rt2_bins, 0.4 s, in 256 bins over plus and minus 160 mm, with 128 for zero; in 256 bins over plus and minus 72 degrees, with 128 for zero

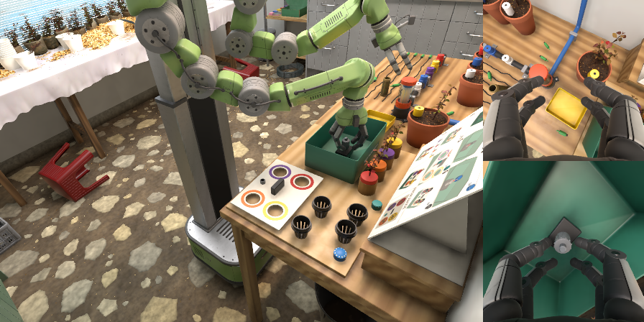R 507 128 75, 0 0 -100, 76 65 0, 34, tips 19 -25 146, 18 25 146, -18 18 145, -18 -18 145. L 548 427 253, 49 24 -84, 44 -90 1, 61, tips 19 39 147, 18 -39 147, -18 -39 147, -18 39 147. Base. Camera 803 -691 707, -55 55 -63, 76 63 -11

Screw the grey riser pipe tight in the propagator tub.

0 132 139 128 128 128 214 187 128 129 129 128 126 128 128 129 129 128 127 129 128 128 128 128 128 128 131 128 128 128 128 128 128 128 128 128 128 128 128 128 128 128
